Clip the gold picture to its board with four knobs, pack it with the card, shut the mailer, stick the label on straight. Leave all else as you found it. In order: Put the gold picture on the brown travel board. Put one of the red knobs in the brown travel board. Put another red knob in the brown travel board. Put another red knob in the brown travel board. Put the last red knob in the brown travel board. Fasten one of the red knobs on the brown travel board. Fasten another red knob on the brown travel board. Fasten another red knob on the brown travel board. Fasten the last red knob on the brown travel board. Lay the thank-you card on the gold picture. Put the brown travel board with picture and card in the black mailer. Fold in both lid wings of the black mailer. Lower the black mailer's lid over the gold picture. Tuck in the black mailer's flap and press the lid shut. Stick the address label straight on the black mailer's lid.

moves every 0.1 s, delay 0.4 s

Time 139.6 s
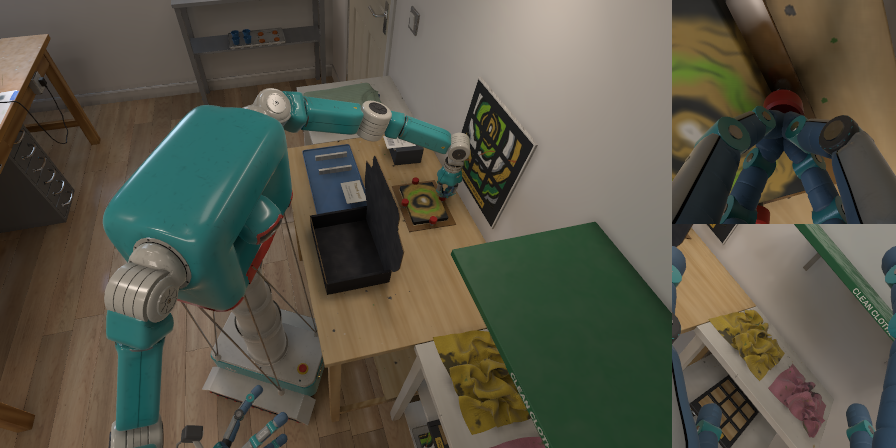C551 R473667280579510561561505421126t500427623i572500623m500572623r428500623e396714284 L591752486500600500585500553000t500504623i505500623m500495622r495500622e523678490

L478504456
L481509463
L488512478
L496513492t500471473i461500458m500537460r536500462
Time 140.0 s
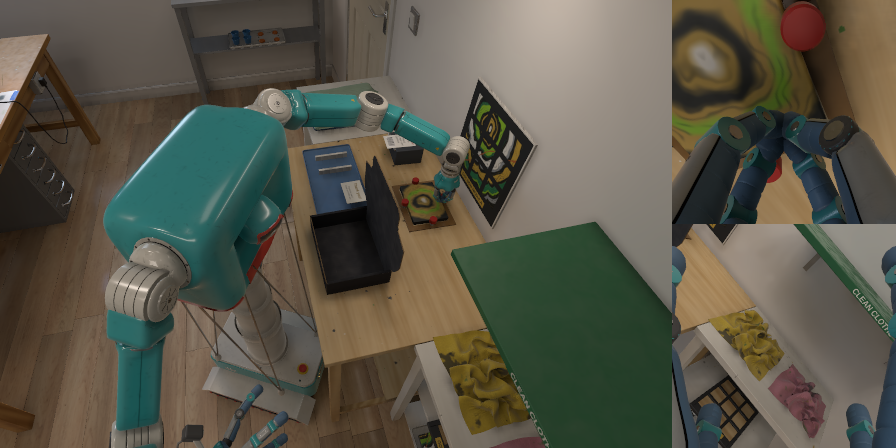C551 R473667280579510561561504421126t500427623i572500623m500572623r428500623e396714284 L585747473500600500585500553000t500504623i505500623m500495622r495500622e520675499

L499512499t500476480i466500469m500532470r530500472
L499512500t500476481i467500470m500532471r530500473
L499513501t500467469i459500450m500540452r539500454
L499512501i458500450
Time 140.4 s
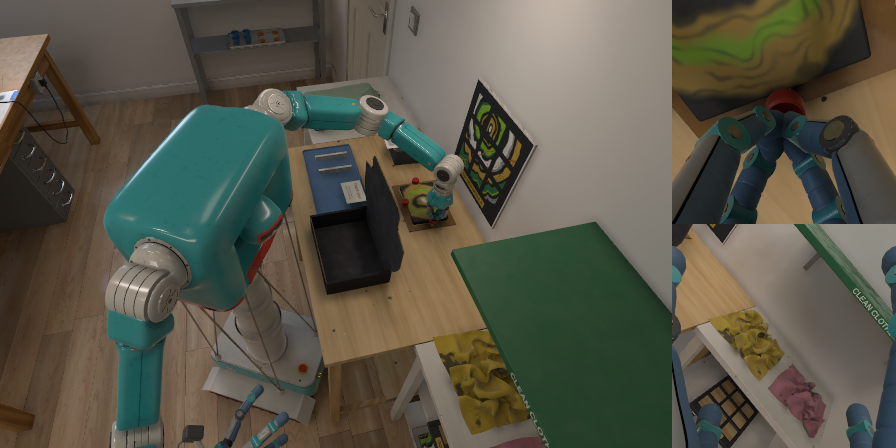C551 R473667280579510561561504421126t500427623i572500623m500572623r428500623e396714284 L578752459500600500585500553000t500504623i505500623m500495622r495500622e520678497

L499502500m500541452
L498491502
L488484511
L475481523
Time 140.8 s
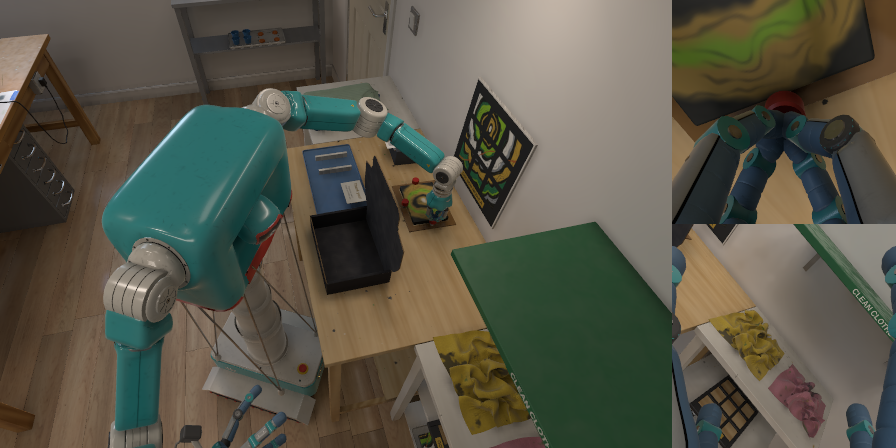C551 R472667280579509561561504421126t500427623i572500623m500572623r428500623e396714284 L579752459500600500584500554000t500504623i505500623m500495622r495500622e520679496

L465489532
L463497535
L464504533
L469509528
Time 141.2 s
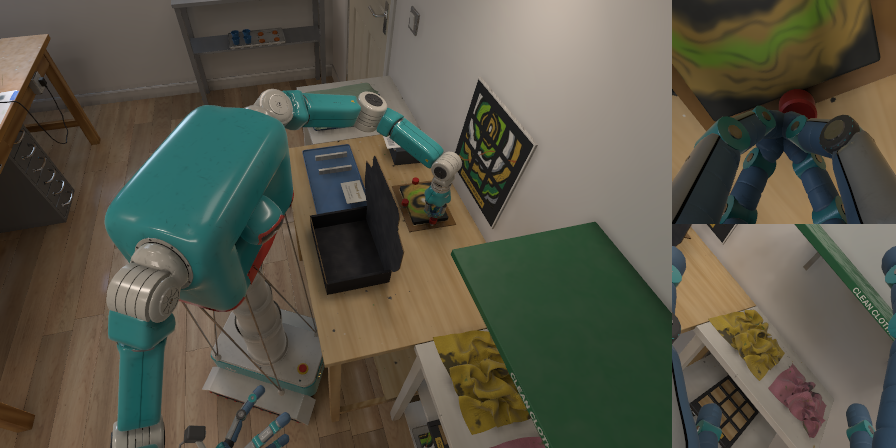C551 R473667280579510561561505421126t500427623i572500623m500572623r428500623e396714284 L575748462500600500585500553000t500504623i505500623m500495622r495500622e519677500

L481512517t500469471i459500453m500539455r537500458
L494513506t500473477i464500464m500534465r533500468
L500513501t500479483i470500474m500528475r526500477
L500512500t500485489i478500484m500520484r519500486
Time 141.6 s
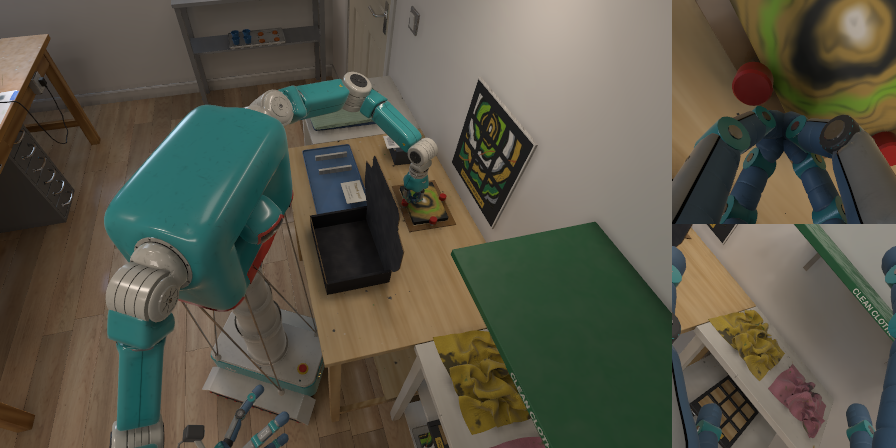C551 R473667280579510561561504421126t500427623i572500623m500572623r428500623e396714284 L559748477500600500585500553000t500504623i505500623m500495622r495500622e508672519

L499513500t500476481i467500470m500531471r529500473
Lt500468469i459500451m500540452r538500454
Lr539500454
Lr538500456
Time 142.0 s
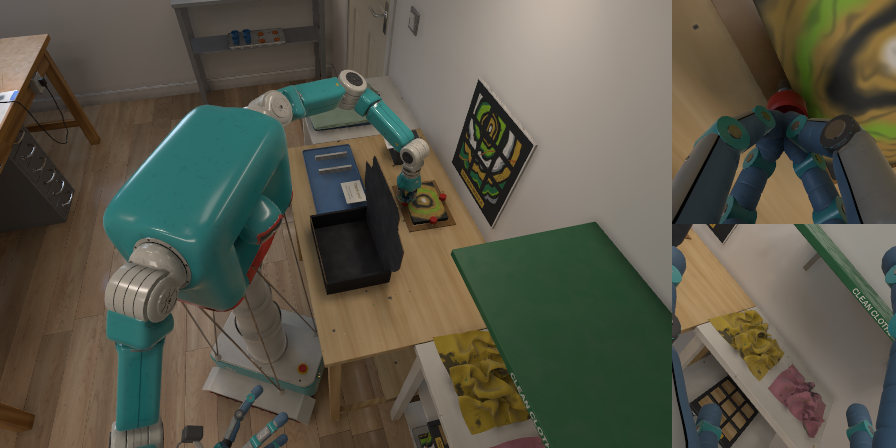C551 R472667280579509561561504421126t500427623i572500623m500572623r428500623e396714284 L556752480501600500584500553000t500505623i505500623m500495622r494500622e505672523

Lt500468470m500540453
Li459500452
L499510500t500468472i459500453m500541454r539500457
L498503501t500482487i470500474m500529475r527500477
L497494502500500500500t500513503i501500499m500497500r494500502
L493487506501498499500t500548505i542500506m500455506r451500506
L489481510501497497500t500559501i559500502m500438501r440500502
L484482515501496495500t500549497i557500499r446500498
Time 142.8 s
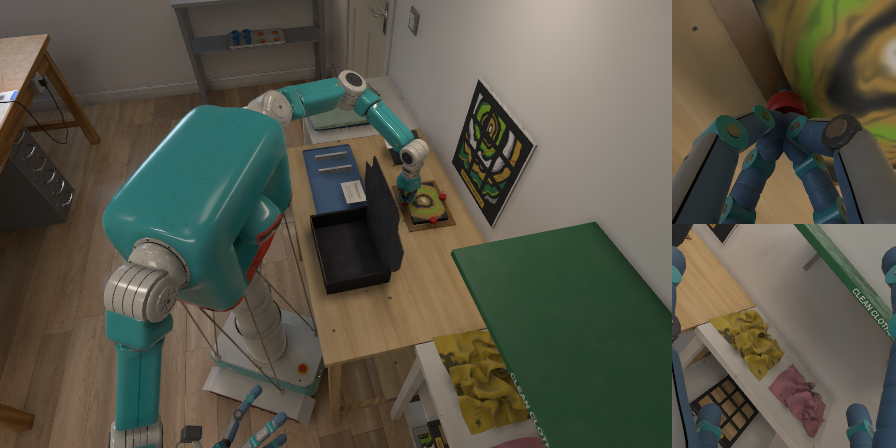C551 R472667280579509561561504421126t500427623i572500623m500572623r428500623e396714284 L556752480501600500585499553000t500504622i505500622m500495622r495500621e505672522

L481486520502495493500
L478489522502494493500m500487496
L476489522501493494500t500503499
L475490520501492495500
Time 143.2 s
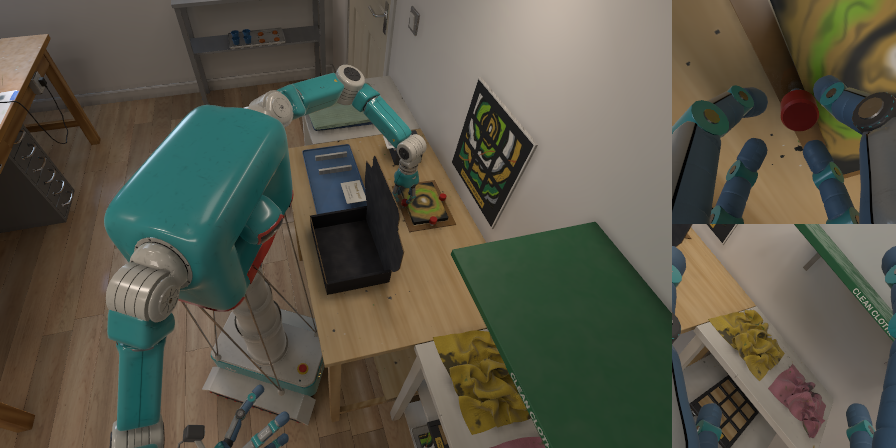C551 R473667280579510561561504421126t500427623i572500623m500572623r428500623e396714284 L554748482502600501583497555068t500544628i534500629m500463629r461500629e502668526

L474492519500491496500r499500500
L473493517499490497500
L471493514499490498500
L469496510498490501500
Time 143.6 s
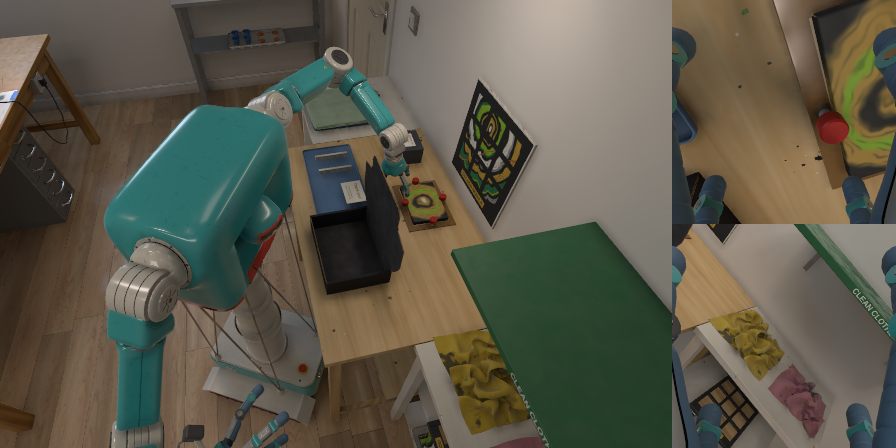C551 R473667280579510561561504421126t500427623i572500623m500572623r428500623e396714284 L544743492513599505577487562122t500568623i568500624m500432624r432500623e492658535

L468499505496491505500
L468500502496492507500
L467501501497493508500
L467501500497493508500
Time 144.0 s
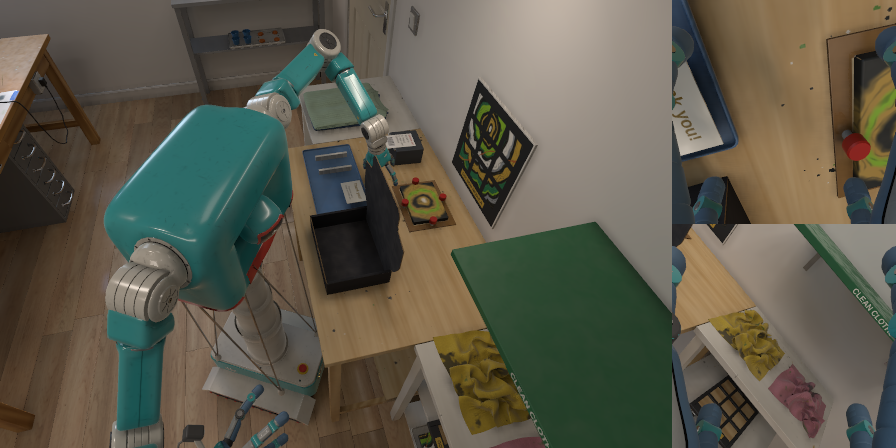C551 R473667280579510561561504421126t500427623i572500623m500572623r428500623e396714284 L533740499517598507566483573124t500569623i569500623m500432623r431500623e483647540

L469501500497494508500
L480500500498497506500
L493499500499499502500
hold
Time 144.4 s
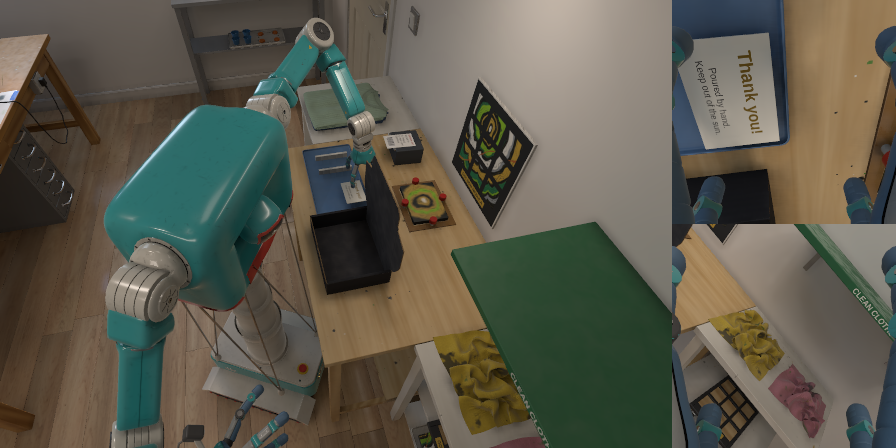C551 R473667280579510561561504421126t500427623i572500623m500572623r428500623e396714284 L518740500508600503557493582124t500569623i569500623m500432623r431500623e478640541

hold
L502511495
L505523490
L505525489
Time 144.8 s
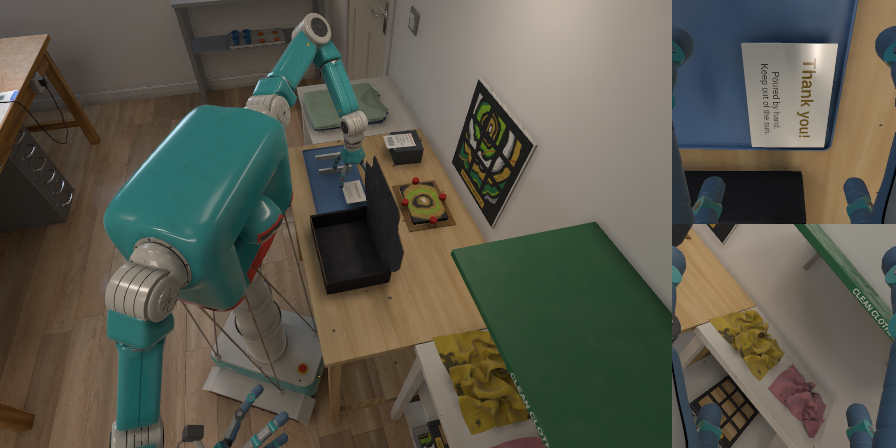C551 R473667280579510561561504421126t500427623i572500623m500572623r428500623e396714284 L509740500500600500553500585124t500569623i569500623m500432623r431500623e476637541

L504522491
L502517494e508519498
L501514497
L500512499
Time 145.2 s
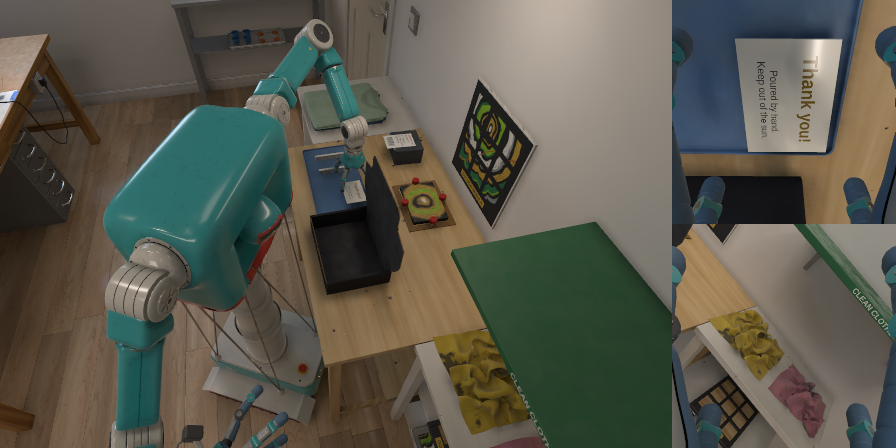C551 R473667280579510561561504421126t500427623i572500623m500572623r428500623e396714284 L510746498500600500553500585124t500569623i569500623m500432623r431500623e479644541

L499510500
L499505500
L500501500
hold
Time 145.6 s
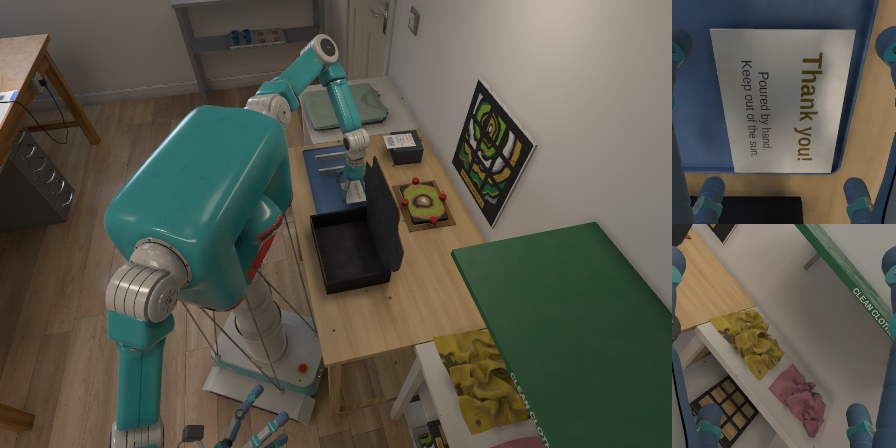C551 R473667280579510561561504421126t500427623i572500623m500572623r428500623e396715284 L512754495500600500553500585124t500569623i569500623m500432623r431500623e482653541

hold
Lt500495500i496500500m500504500r505500500
Lt500494500m500505500
Li496500500r505500500
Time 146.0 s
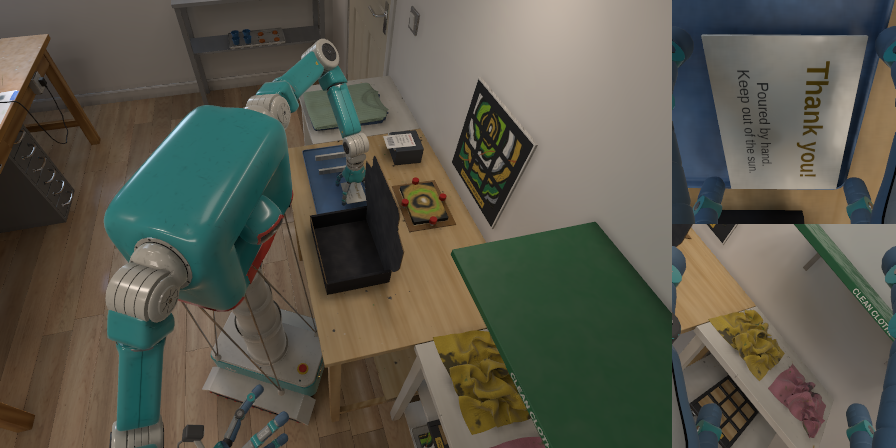C551 R473667280579510561561504421126t500427623i572500623m500572623r428500623e396714284 L511757495500600500553500585124t500569623i569500623m500432623r431500623e482656541

Lt500497500i496500500m500504500r505500500
Li496500500m500504500r505500500
Lt500498500i496500500m500504500r505500500
Lt500498500i496500500m500504500r505500500
Lt500497500i496500500m500499500r500500501
Lt500501500i500500499m500501500r502500500
Lt500498501i495500501m500507501r508500501
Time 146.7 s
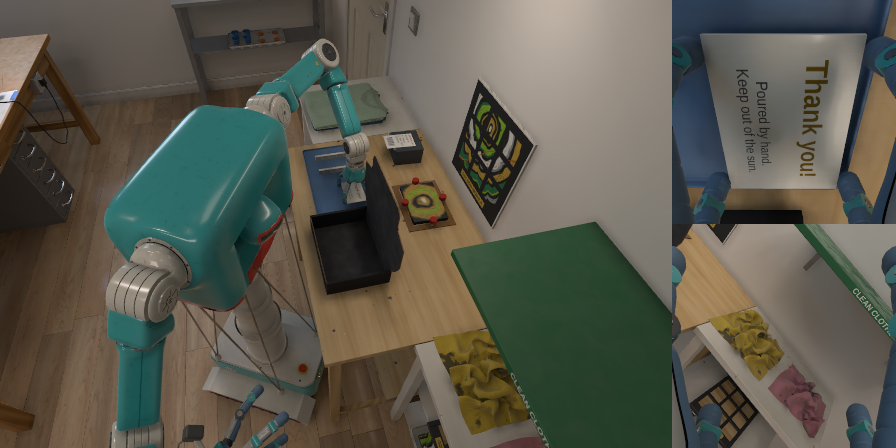C551 R473667280579510561561504421126t500427623i572500623m500572623r428500623e396714284 L511757495500600500553500585109t500562623i561500624m500439623r440500623e482656541

hold
Lm500506501r506500501
L500498500i496500501
L500492500
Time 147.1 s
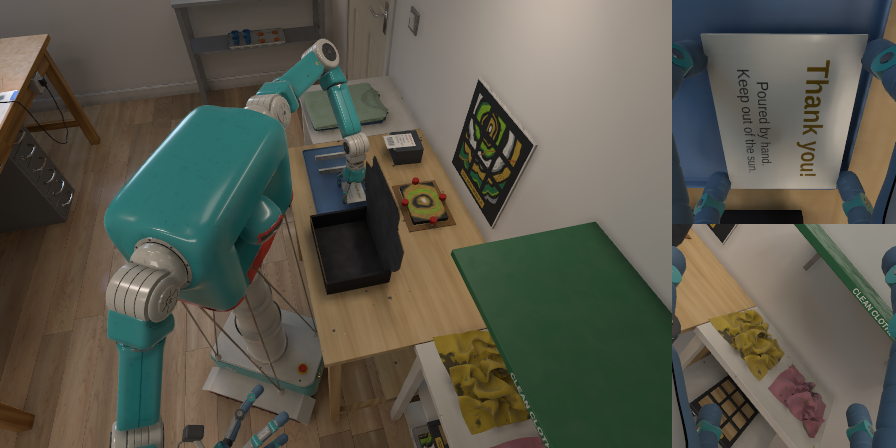C551 R473667280579510561561504421126t500427623i572500623m500572623r428500623e396714284 L511757495500600500553500585109t500561623i560500623m500439623r440500623e482656541

L501486501
L507484505
L517484509500501500500
L530487512
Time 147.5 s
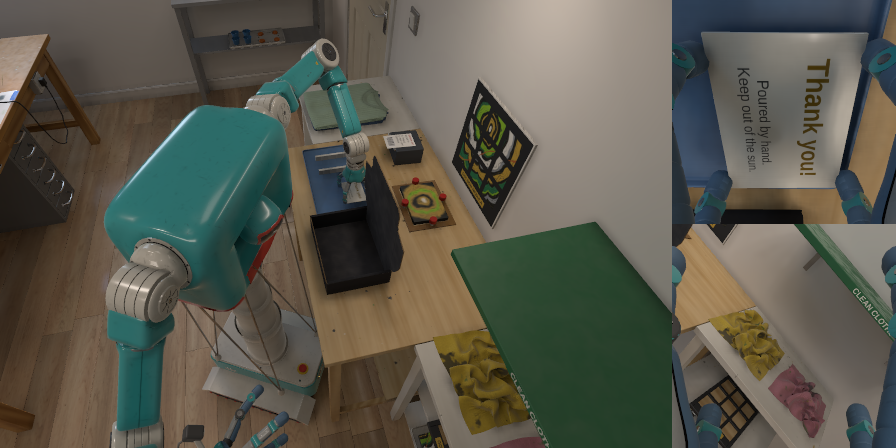C551 R473667280579510561561504421126t500427623i572500623m500572623r428500623e396714284 L511757495500600500553500585107t500561624i559500624m500441623r441500623e482656541

L541491514500501500500
L546494509
L547496501500501500500
L547497495
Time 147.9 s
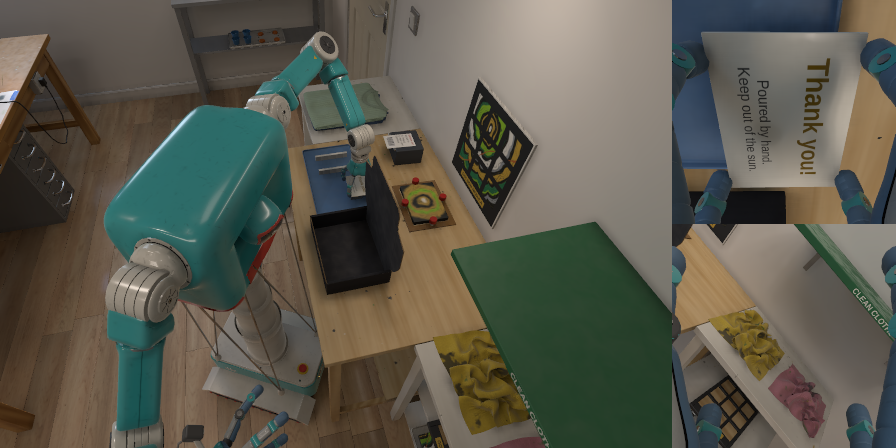C551 R473667280579510561561504421126t500427623i572500623m500572623r428500623e396714284 L517750498500600500553500585107t500561624i559500624m500441623r441500623e482651541

L546497490
L545497485
L544497482
L543498480501501500500e530517472
